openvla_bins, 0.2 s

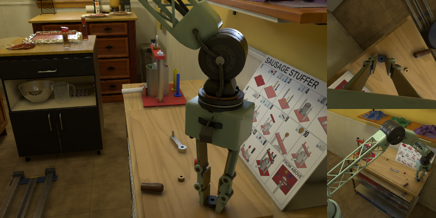R 116 205 699, 1 91 41, -81 -23 53, 29. Base. Camera 1378, -1 -91 -41

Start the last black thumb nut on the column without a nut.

127 118 126 128 125 127 1 128 128 128
